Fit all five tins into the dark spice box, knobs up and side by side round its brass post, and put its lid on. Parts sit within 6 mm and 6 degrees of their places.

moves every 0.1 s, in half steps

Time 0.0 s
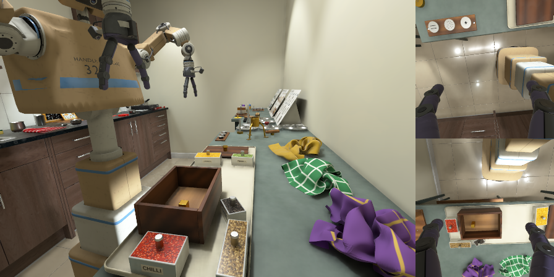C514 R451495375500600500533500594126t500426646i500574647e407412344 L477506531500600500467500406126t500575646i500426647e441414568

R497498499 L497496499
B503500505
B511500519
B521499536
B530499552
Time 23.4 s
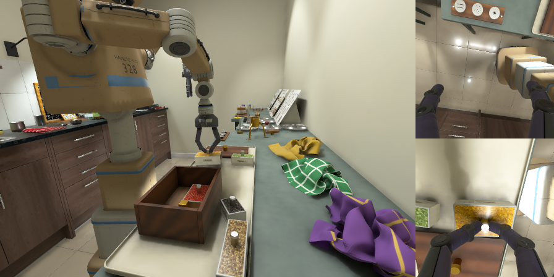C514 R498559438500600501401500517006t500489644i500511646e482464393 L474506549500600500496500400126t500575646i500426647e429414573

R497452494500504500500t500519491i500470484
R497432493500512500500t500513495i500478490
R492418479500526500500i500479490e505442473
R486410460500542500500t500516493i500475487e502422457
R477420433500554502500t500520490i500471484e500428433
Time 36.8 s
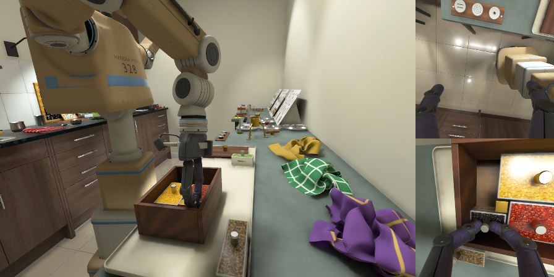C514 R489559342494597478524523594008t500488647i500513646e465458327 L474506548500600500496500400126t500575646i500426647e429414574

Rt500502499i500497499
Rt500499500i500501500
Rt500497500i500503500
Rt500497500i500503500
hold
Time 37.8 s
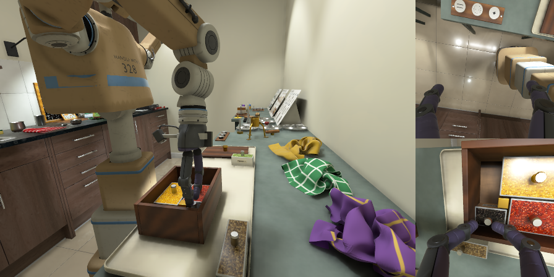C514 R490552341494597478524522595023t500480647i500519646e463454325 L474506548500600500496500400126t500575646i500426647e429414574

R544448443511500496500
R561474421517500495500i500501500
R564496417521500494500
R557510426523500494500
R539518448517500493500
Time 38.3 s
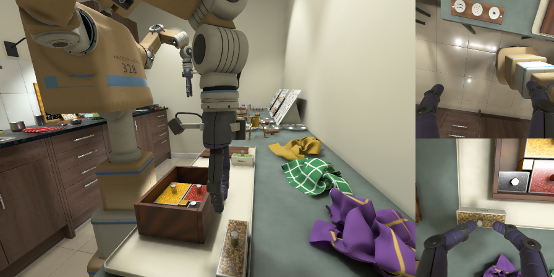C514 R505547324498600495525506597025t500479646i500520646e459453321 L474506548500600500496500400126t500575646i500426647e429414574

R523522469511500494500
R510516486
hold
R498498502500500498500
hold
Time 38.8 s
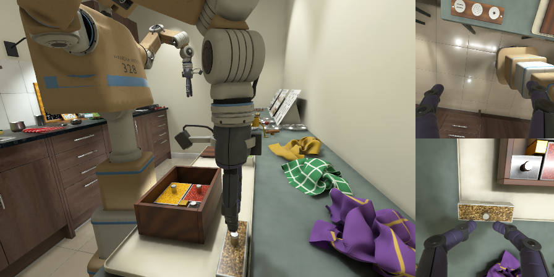C514 R508550320500600500525500597025t500479646i500520646e460455322 L474506548500600500496500400126t500575646i500426647e429414574

R498500500
R496510503
R497522505500502500500
R497534505
R498536500
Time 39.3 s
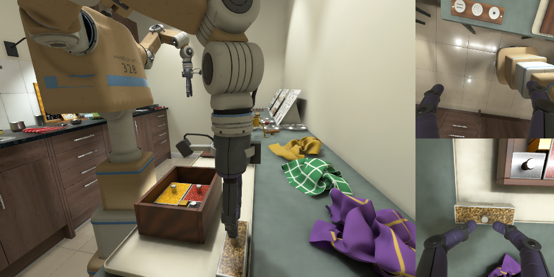C514 R508555321500600500525500597025t500479646i500520646e461458322 L474506548500600500496500400126t500575646i500426647e429414574

R498532500
R496524501
R496512501
hold
hold
hold
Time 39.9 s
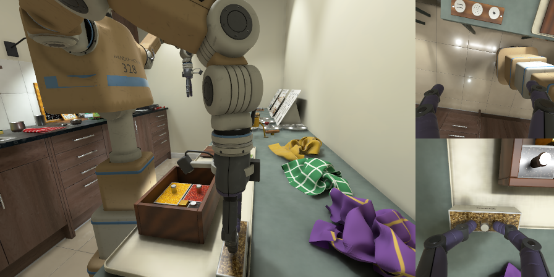C514 R508561321500600500525500597025t500479646i500520646e461461323 L474506548500600500496500400126t500575646i500426647e429414574

hold
Rt500505500i500495500
hold
Rt500505500
Rt500505500i500495500
Rt500505500i500495500
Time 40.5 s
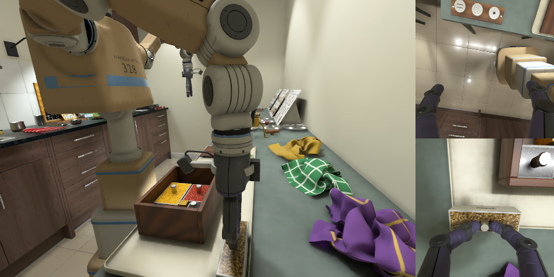C514 R508561321500600500525500597012t500485646i500514647e461461323 L474506548500600500496500400126t500575646i500426647e429414574

Rt500505500i500495500
Rt500504498i500494497
Rt500514493i500479489
Rt500523487i500466480
Rt500526485i500464477
R498488500i500464477
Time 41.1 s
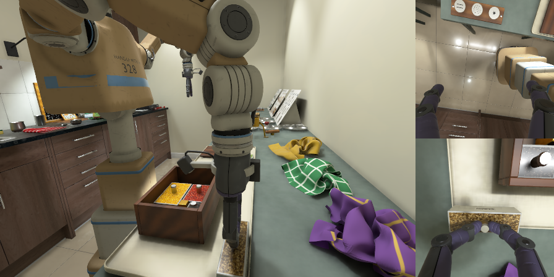C514 R508561320500600500525500597006t500489645i500511645e461462323 L474506548500600500496500400126t500575646i500426647e429414574

R498474500t500520490i500471484
R498456502500496500500t500513494i500479490
R495438505500490500500t500510496i500483493
R492422514500476500500t500513494i500479490
R488416525502460500500t500517492i500475487
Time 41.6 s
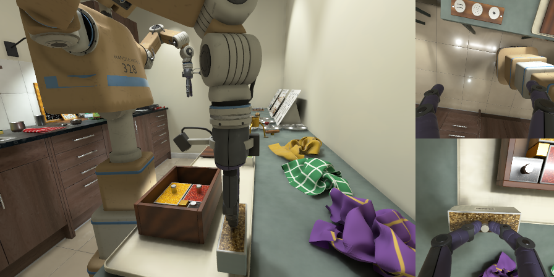C514 R508549322501600500517500599007t500488645i500512646e459455321 L474506548500600500496500400126t500575646i500426647e429414574

R483426540502450502500t500519490i500472484
R478440559500444502500t500522489i500469482e492458500
R473462574500442502500t500524487i500466479e499470504
R470480581500444502500t500525486i500464477e503478507
R469492585502442502500
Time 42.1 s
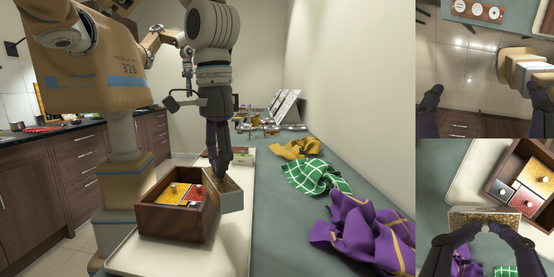C514 R502537337500600500469500595006t500489645i500512646e456446320 L474506548500600500496500400126t500575646i500426647e429414574

R469496585502442502500t500524486
R470498587502442502500
R470496587502442502500
R469498585502442502500
R467498586502442502500
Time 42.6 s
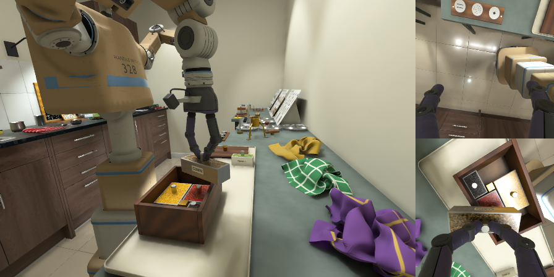C514 R495537359499600501426499567006t500489645i500512646e460444324 L474506548500600500496500400126t500575646i500426647e429415573

R468500581502444502500
R472502577502444502500e536492542
R477508561500452502500e534494538
R483514542500464500500e526502530
R488514525502478500500
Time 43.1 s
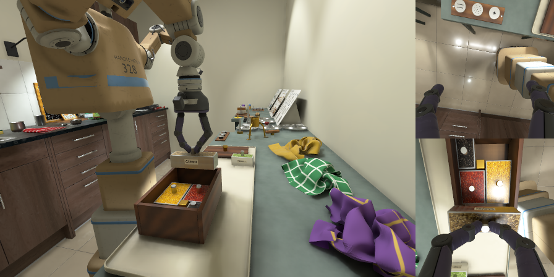C514 R488539376498600500404498529006t500489645i500512646e469443334 L474506549500600500496500400126t500575646i500426647e429414574

R494506509
hold
hold
R498498498500500500500
R500500498
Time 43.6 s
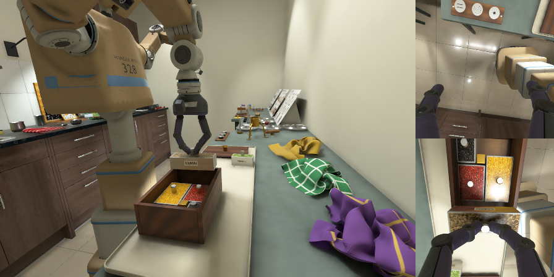C514 R488540377498600501403498525006t500489645i500512646e469444334 L474506548500600500496500400126t500575646i500426647e429414574

R499504496500500502500
R497510496501500504500
R497518496
R498524500
R498526502
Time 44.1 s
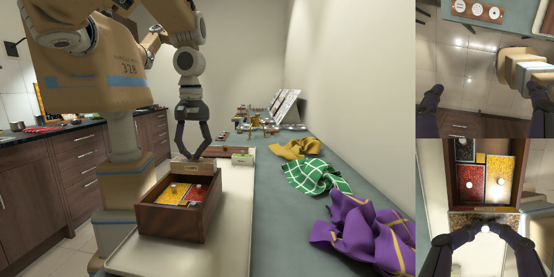C514 R488544377496600501403496525006t500489645i500512646e470446335 L474506548500600500496500400126t500575646i500426647e429414574

R499526504
R498522502
R498520500
R498520498
R498522498
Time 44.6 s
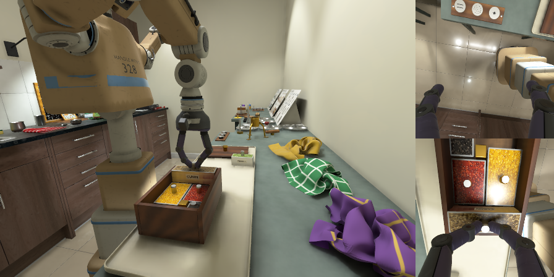C514 R488551378496600501403496525006t500489645i500512646e472451336 L474506548500600500496500400126t500575646i500426647e429414574

R498524498
R498526498
R498524498
R498520498
R498516498
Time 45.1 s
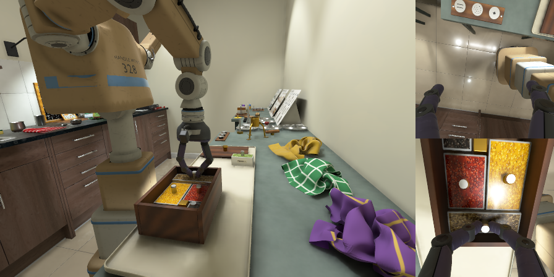C514 R488558378496600501403495525006t500489645i500512646e473456337 L474506548500600500496500400126t500575646i500426647e429414574

R498508500
hold
R498498500
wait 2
Rt500512494i500480490
Rt500501500i500499500
Rt500498500i500502500
Rt500497500i500503500
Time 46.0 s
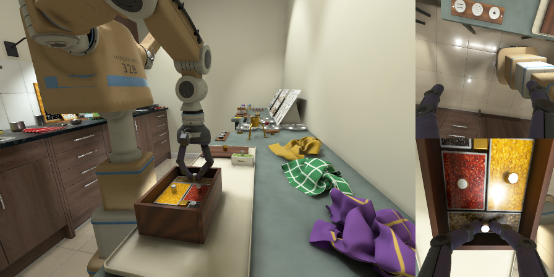C514 R488559378496600501403496525011t500487645i500514646e473457337 L474506548500600500496500400126t500575646i500426647e429414574

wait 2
R498498498i500501500
Rt500498500i500502500
R498490498t500498501
R498478498t500498501
R498460498t500498501
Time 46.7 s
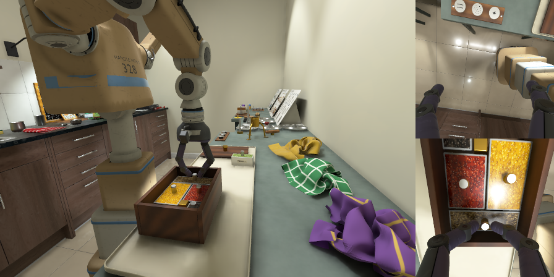C514 R488557378496600501403496525017t500483646i500517646e473456337 L474506548500600500496500400126t500575646i500426647e429414574

R498446498e496460501
R498436500i500501501
R498436498
R498442498
R498454498
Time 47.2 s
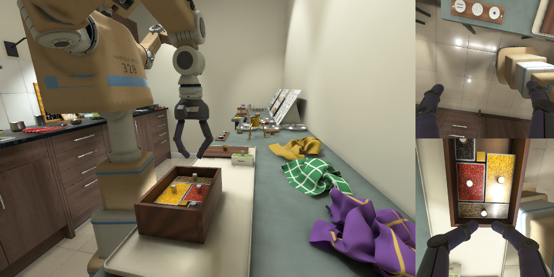C514 R488542378496600501403496525019t500482646i500518647e470446335 L474506548500600500496500400126t500575646i500426647e429414574

R498468498
hold
hold
hold
R498498500 B501504498
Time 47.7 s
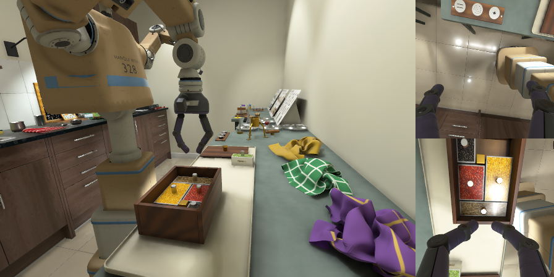C514 R488539378496600501403496525019t500482646i500518647e469443335 L474506548500600500496500400126t500575646i500426647e429414574

B502514494
B504528487
B507542481
B509552476
R499496506498500500500 B510559473
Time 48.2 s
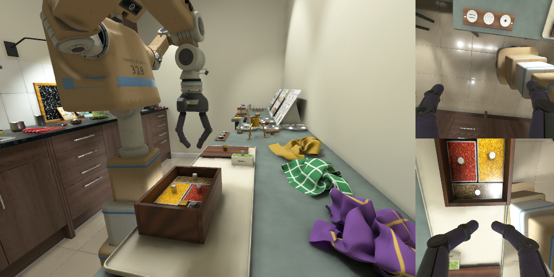C514 R488539392496600501405496531019t500482646i500518647e468443349 L484506564500600500489500401126t500575646i500426647e439415589

B510559473
B510557474
B508548478
B506536484
R496500493 B503521491
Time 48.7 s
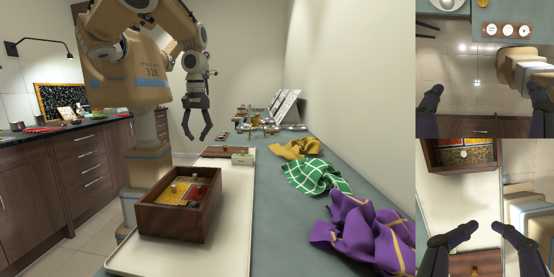C514 R489539411496600501408496538019t500482646i500518647e465443369 L499506582500600500482500402126t500575646i500426647e457414611

hold
hold
hold
hold
hold
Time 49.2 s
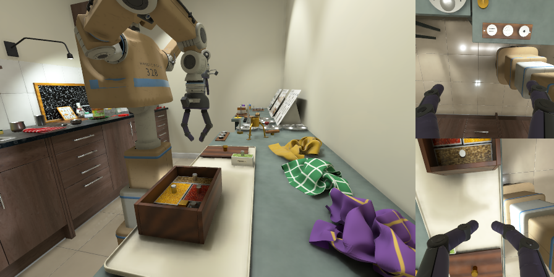C514 R489539410496600501408496538019t500482646i500518647e465443371 L499506581500600500482500402126t500575646i500426647e458414613

hold
hold
hold
R512500504t500497500i500502500
R530502515499498498500
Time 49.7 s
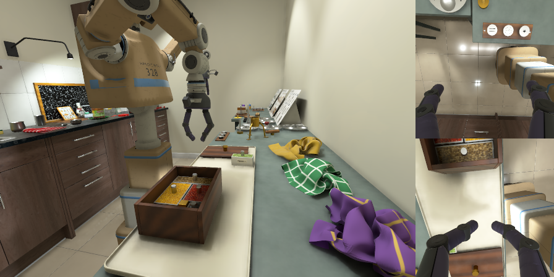C514 R491540411496600501408496538022t500481646i500519647e466443371 L498506581500600500482500402126t500575646i500426647e458414613

R551506525499496498500
R565508531499496498500
R582510538499496498500
R595512544499496496500
R602514546498494494500
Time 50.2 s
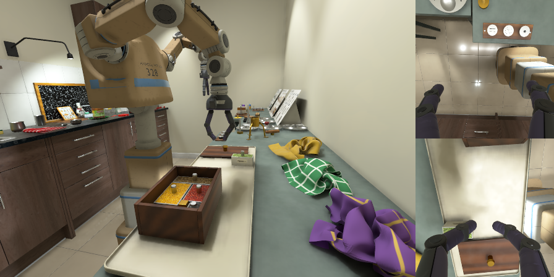C514 R511543421497600501406497535024t500479646i500520647e477446386 L499506581500600500482500402126t500575646i500426647e458414613

R599516545
R587520540500496494500
R570522533500496494500
R547524520499496496500
R530522513499496496500
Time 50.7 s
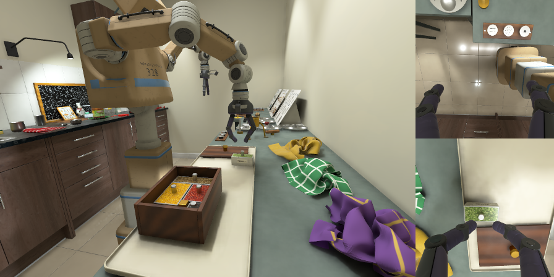C514 R530549430499600500405499531024t500479646i500520647e485454409 L499506582500600500482500402126t500575646i500426647e458414613

R514514504
hold
R497500497
hold
hold
hold
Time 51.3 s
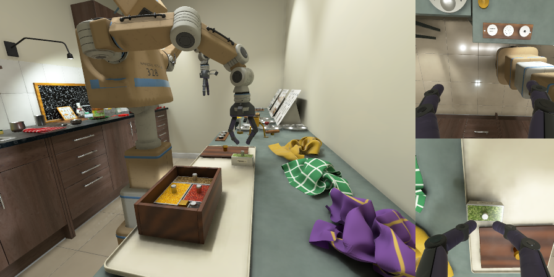C514 R532550430500600500405500530024t500479646i500520647e485456411 L499506582500600500482500402126t500575646i500426647e458414613

R495496497
hold
hold
hold
R497510497
R497524497
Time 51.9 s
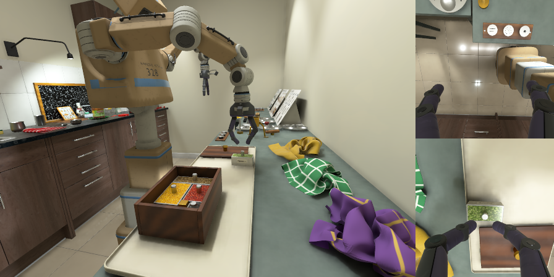C514 R532551430500600500405500530024t500479646i500520647e485456411 L499506582500600500482500402126t500575646i500426647e458414613

R497536497
R497540499
R496534499
R496524499
R497510499
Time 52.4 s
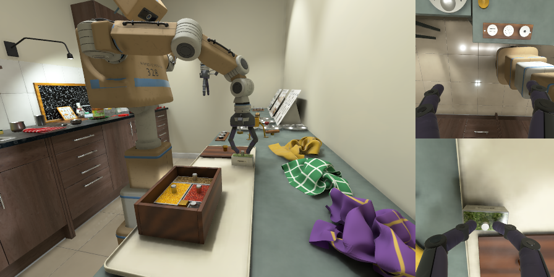C514 R532560430500600500405500530024t500479646i500520647e485463414 L499506582500600500482500402126t500575646i500426647e458414613

R496502499
hold
hold
Rt500506500i500494500
hold
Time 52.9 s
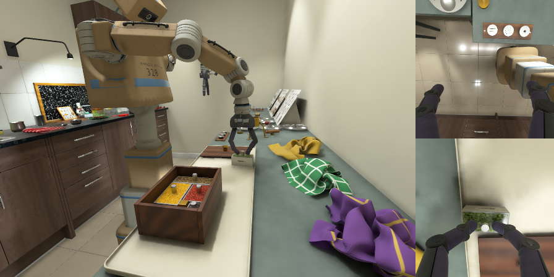C514 R532561430500600500405500530019t500482646i500518647e485464414 L499506582500600500482500402126t500575646i500426647e458414613

Rt500506500i500494500
Rt500506500i500494500
Rt500505500i500494500
Rt500501499i500497498
Rt500511495i500483492
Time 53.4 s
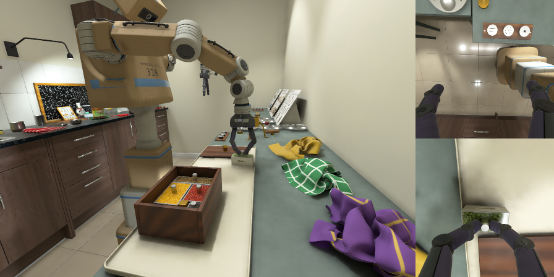C514 R532561430500600500405500530010t500486647i500513647e485464414 L499506582500600500482500402126t500575646i500426647e458414613

Rt500521489i500469482
R497496497t500527484i500462475
R497482497
R495464497t500525485
R495444497t500525486i500462475
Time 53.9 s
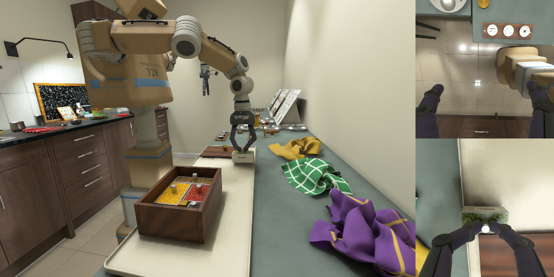C514 R532556430500600500405500530006t500489645i500512646e485461413 L499506582500600500482500402126t500575646i500426647e458414613

R491430492
R482414477501500502500
R469412458
R452430434501498502500
R437456414
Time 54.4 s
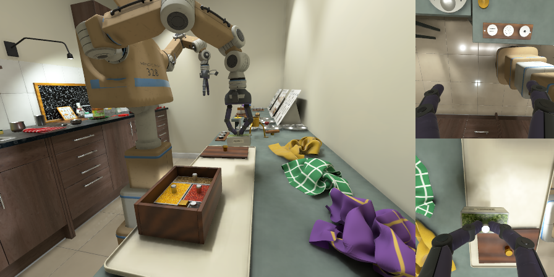C514 R527539422500600500405501530006t500489645i500512646e482447399 L499506582500600500482500402126t500575646i500426647e458414613

R429480402
R427492396501498504500
R427498396e442488414
R428498400
R426498398501498502500
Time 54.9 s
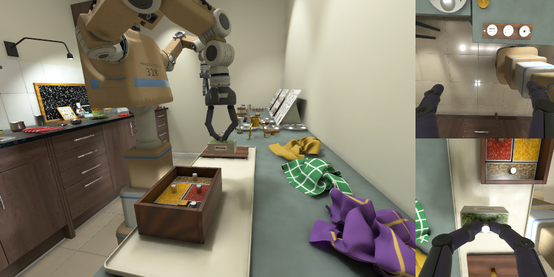C514 R507536394499600500404499528006t500489645i500512646e467442373 L499506581500600500482500402126t500575646i500426647e458414613

R428498400
R430498399499498503500
R430498399
R428498400
R429498402500498500500e423506460
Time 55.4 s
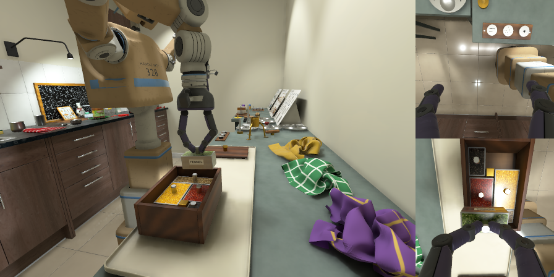C514 R490537367499600500404498527006t500489645i500512646e446444356 L499506581500600500482500402126t500575646i500426647e458414613

R429498402
R435498406498498501500
R442502420499498503500
R452504434
R465510453
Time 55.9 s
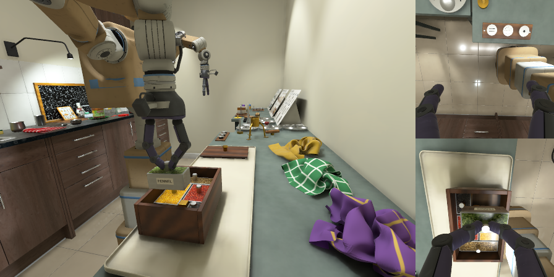C514 R476538346498600501403498525006t500489645i500512646e429447349 L499506581500600500482500402126t500575646i500426647e458414613

R477514470
R489510487
hold
hold
hold
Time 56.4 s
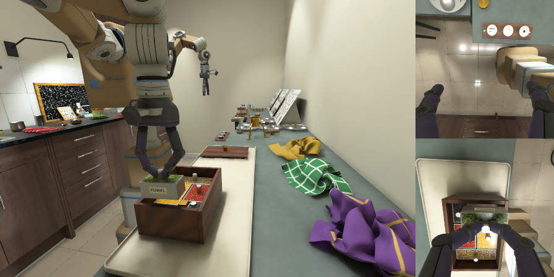C514 R474540343498600500403498525006t500489645i500512646e427449348 L499506581500600500482500402126t500575646i500426647e458414613

hold
hold
R499496504
R500496506
R499496504500498500500
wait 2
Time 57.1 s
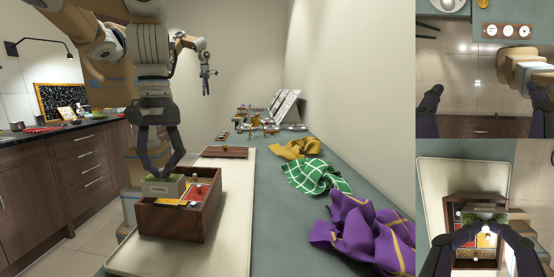C514 R475540344498600500403498525006t500489645i500512646e428448349 L499506581500600500482500402126t500575646i500426647e458414613

R498500501501500504500t500522488i500465478
R498506501502500506500t500517492i500470484
R498514501502500506500t500514494i500474487e525512504
R498520501t500512495i500477489e511516501
R494526500t500512495i500480490e506520500
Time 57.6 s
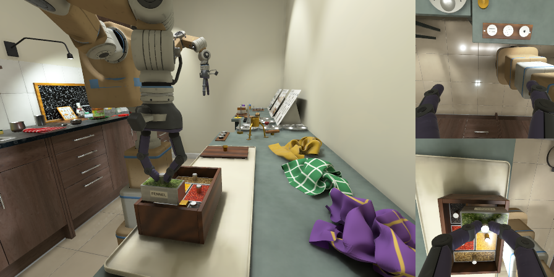C514 R474543343494600502403494525007t500488646i500512646e431450349 L499506581500600500482500402126t500575646i500426647e458414613

R493526498t500511496i500482492e501518497
R493522498t500510496i500483492e504518501
R496520499i500484493
R499520503t500509496i500485493
R499518503i500485494
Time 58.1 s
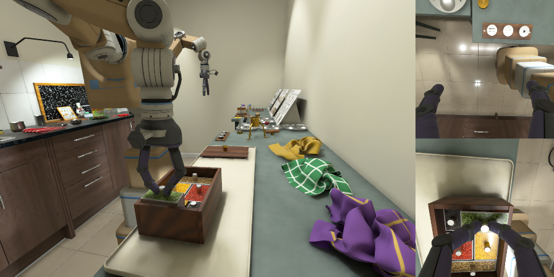C514 R474550343494600502403494525007t500488646i500512646e431454349 L499506581500600500482500402126t500575646i500426647e458415612

R496522501i500486494
R498524501e508518499
R498520501501500502500e513520502
R499516503499500504500e519514506
R499512503499500504500e519512506
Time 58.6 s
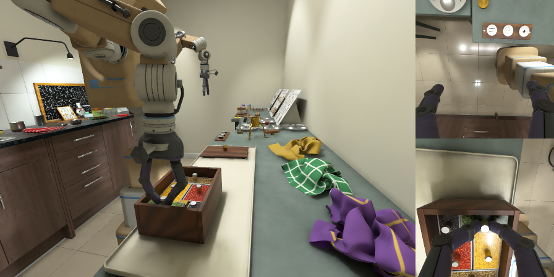C514 R474556343492600502403492525008t500488646i500512647e434458350 L499506581500600500482500402126t500575646i500426647e458414613

R498510501502500506500t500508497
R498508501
R499508503501500504500
R499504503
hold
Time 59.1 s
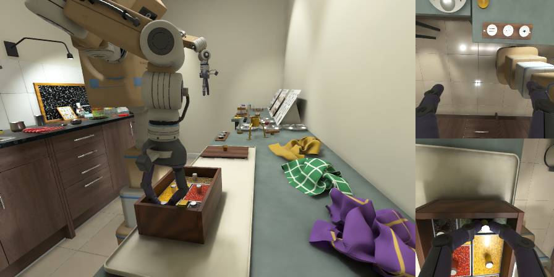C514 R474559343489599503404488525008t500488646i500512647e438460351 L498506581500600500482500402126t500575646i500426647e458414613

R498498501
hold
Rt500506498i500489496
Rt500502500i500496499
Rt500499500i500501500
Rt500497500i500503500
Rt500496499i500503499
Rt500497500
Ri500502500
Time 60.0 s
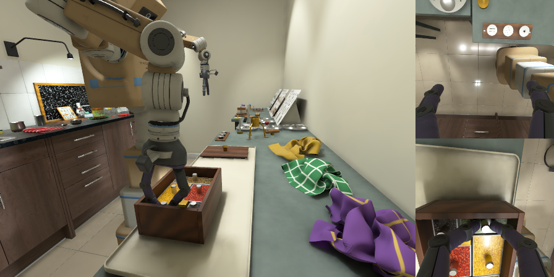C514 R474559343489599503404488525015t500484646i500516647e438460351 L499506581500600500482500402126t500575646i500426647e458414613

hold
R498494501t500499500
R498480501
R499462503t500494500i500506500
R503444514t500489501i500510500
R509436533t500490500
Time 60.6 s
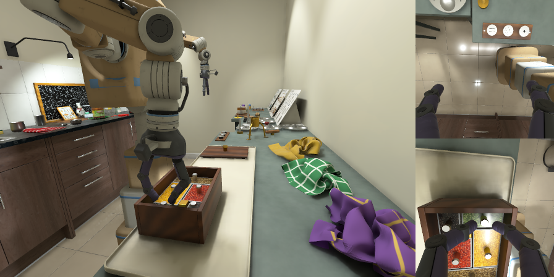C514 R474553344489599503404489525027t500478646i500521647e436457350 L499506581500600500482500402126t500575646i500426647e458414613

R522446564
R534466594500500500500
R540484611499500498500e547486520
R541494617
R540496618501498497500e566488533
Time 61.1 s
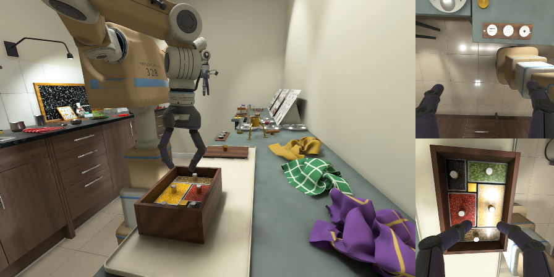C514 R483545367490600502404490525038t500472646i500527647e443453353 L499506581500600500482500402126t500575646i500426647e458414612

R540498619501498497500e572488539
R541498617501500497500
R542498619501500497500
R541498617501500496500
R540498619
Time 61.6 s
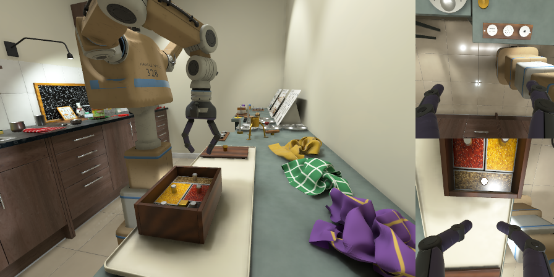C514 R493545398493600501403493524038t500472646i500527647e462452366 L499506581500600500482500402126t500575646i500426647e458415612

R541496617501500496500
R541496617e569500586
R541498615501500496500e564486597
R541498617e558488609
R541498617501500496500
